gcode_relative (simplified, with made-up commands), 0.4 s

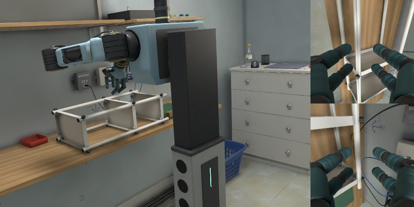R 627 -128 1089, 64 3 -77, 77 4 64, 31, tips 19 -24 131, 19 24 131, -19 24 131, -19 -24 131. L 365 74 1100, 52 3 -85, 85 5 52, 32, tips 19 24 131, 19 -24 131, -19 -24 131, -19 24 131. Base. Camera -851 846 1346, 74 -63 -23, -66 -75 -8

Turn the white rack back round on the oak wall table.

M2
